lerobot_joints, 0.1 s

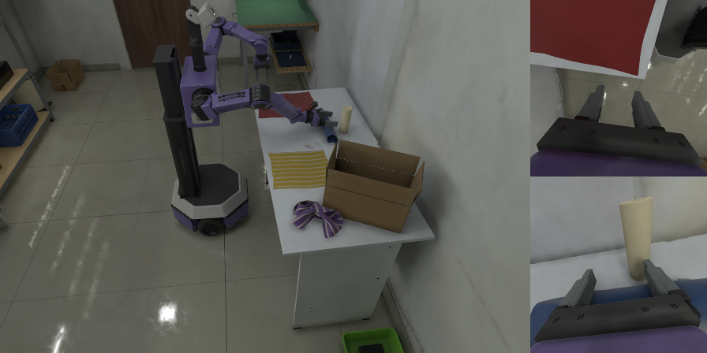R joints 115 21 33 92 -12 57 124, 727 -154 59, 98 6 -20, 7 -100 0, 85. L joints 154 67 38 129 81 101 -71, 384 266 102, 0 0 -100, -100 0 0, 50. Torso joints 559. Base. Camera 240 -1696 1102, 6 73 -68, 100 -9 -1
{"right_j1.pos": 115.1, "right_j2.pos": 20.7, "right_j3.pos": 33.2, "right_j4.pos": 91.9, "right_j5.pos": -12.1, "right_j6.pos": 56.6, "right_j7.pos": 124.2, "right_grip.pos": 91, "left_j1.pos": 153.7, "left_j2.pos": 66.5, "left_j3.pos": 37.9, "left_j4.pos": 128.7, "left_j5.pos": 80.7, "left_j6.pos": 101.4, "left_j7.pos": -71.4, "left_grip.pos": 53, "t1.pos": 559.3, "forward.pos": 0.0, "left.pos": 0.0, "turn_left.pos": 0.0}

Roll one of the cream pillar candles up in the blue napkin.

{"right_j1.pos": 114.4, "right_j2.pos": 20.5, "right_j3.pos": 33.3, "right_j4.pos": 91.1, "right_j5.pos": -12.0, "right_j6.pos": 56.0, "right_j7.pos": 124.4, "right_grip.pos": 91, "left_j1.pos": 153.5, "left_j2.pos": 66.3, "left_j3.pos": 38.0, "left_j4.pos": 128.4, "left_j5.pos": 80.9, "left_j6.pos": 101.3, "left_j7.pos": -71.5, "left_grip.pos": 53, "t1.pos": 559.0, "forward.pos": 0.0, "left.pos": 0.0, "turn_left.pos": 0.0}
